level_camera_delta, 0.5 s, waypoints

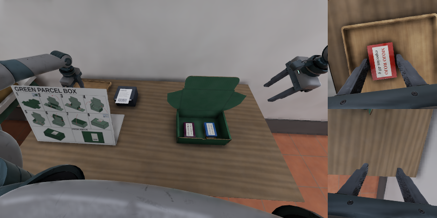R 512 440 415, -6 97 25, 5 -25 97, 70. L -562 618 572, -17 99 2, 10 0 99, 68. Base. Head 9 54. Camera 640, 0 81 58, 100 0 0

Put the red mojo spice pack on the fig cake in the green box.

R500500500 L500493500500500500486 B500500500 E500500
